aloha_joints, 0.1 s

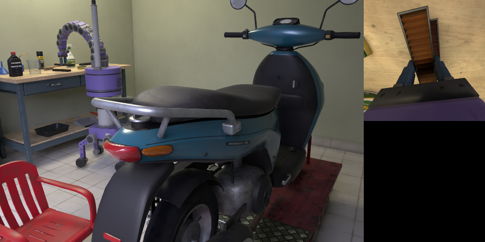R joints 35 15 -11 16 17 22 -19, 581 -220 976, 0 1 -100, 10 100 1, 49. Torso joints 74. Base. Camera -1522 2775 1306, 25 -93 -27, -97 -26 0
[0.610, 0.266, -0.201, 0.287, 0.302, 0.389, -0.336, 0.52, 0.074, 0.000, 0.000, 0.000]

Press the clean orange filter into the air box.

[0.606, 0.264, -0.203, 0.290, 0.304, 0.387, -0.333, 0.42, 0.074, -0.029, 0.031, 0.019]
